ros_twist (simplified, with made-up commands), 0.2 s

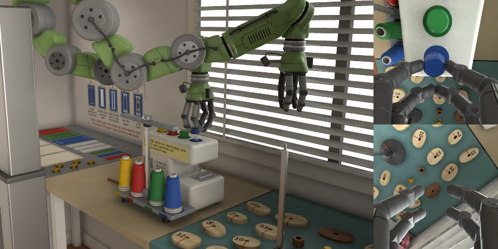R 465 -587 391, 0 0 -100, 66 75 0, 30, tips 19 -23 147, 18 23 146, -18 23 146, -18 -23 146. L 406 -283 280, 0 -1 -100, 100 0 0, 24, tips 19 18 147, 18 -22 146, -18 -6 142, -18 5 142. Base. Camera -578 -1281 606, 66 72 -22, 73 -68 1

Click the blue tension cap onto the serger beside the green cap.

right_twist: {linear: {x: 0.000, y: 0.000, z: 0.000}, angular: {x: 0.00, y: 0.00, z: 0.00}}
right_gripper: {position: 0.030}
right_thumb: {thumb_x: 0.000, thumb_y: 0.000, thumb_z: 0.000}
right_index: {index_x: 0.000, index_y: 0.000, index_z: 0.000}
right_middle: {middle_x: 0.000, middle_y: 0.000, middle_z: 0.000}
right_ring: {ring_x: 0.000, ring_y: 0.000, ring_z: 0.000}
left_twist: {linear: {x: 0.008, y: 0.004, z: -0.006}, angular: {x: 0.00, y: 0.00, z: 0.00}}
left_gripper: {position: 0.009}
left_thumb: {thumb_x: 0.000, thumb_y: -0.024, thumb_z: -0.015}
left_index: {index_x: 0.000, index_y: 0.035, index_z: -0.026}
left_middle: {middle_x: 0.000, middle_y: 0.028, middle_z: -0.022}
left_ring: {ring_x: 0.000, ring_y: -0.028, ring_z: -0.019}
cmd_vel: {linear: {x: 0.000, y: 0.000}, angular: {z: 0.00}}
